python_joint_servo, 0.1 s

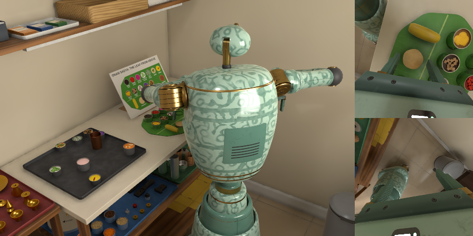R joints 36 87 -44 128 107 -95 69, 339 -389 92, 0 0 -100, 0 -100 0, 110. L joints 79 13 -86 73 125 -130 65, 480 103 42, -26 25 -93, 68 73 0, 70. Torso joints 303. Base. Camera -1211 535 994, 85 -21 -47, -25 -97 -3
right.servo_j([0.632, 1.525, -0.761, 2.240, 1.864, -1.653, 1.213])
right.gripper.move(0.110)
left.servo_j([1.374, 0.232, -1.503, 1.274, 2.178, -2.276, 1.126])
left.gripper.move(0.070)
torso.move(0.303)
base.move(0.000, 0.000, 0.000)

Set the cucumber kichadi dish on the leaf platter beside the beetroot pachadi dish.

right.servo_j([0.632, 1.525, -0.761, 2.241, 1.864, -1.654, 1.214])
left.servo_j([1.457, 0.280, -1.539, 1.366, 2.297, -2.316, 1.188])
